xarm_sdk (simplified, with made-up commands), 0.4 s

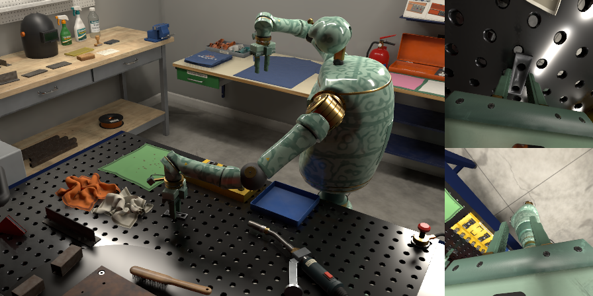R 405 -288 366, 0 0 -100, -58 -81 0, 42. L 526 412 19, 0 -1 -100, 1 -100 1, 29. Base. Camera -93 1675 1026, 29 -84 -47, -94 -33 1
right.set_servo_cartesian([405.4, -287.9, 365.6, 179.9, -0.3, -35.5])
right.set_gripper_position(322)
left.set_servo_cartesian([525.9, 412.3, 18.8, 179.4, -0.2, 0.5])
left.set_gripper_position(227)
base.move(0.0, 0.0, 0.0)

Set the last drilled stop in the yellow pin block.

right.set_servo_cartesian([405.7, -286.9, 366.0, 179.8, -0.3, -35.5])
left.set_servo_cartesian([523.2, 404.7, 45.8, 179.8, -0.2, -3.3])
left.set_gripper_position(118)
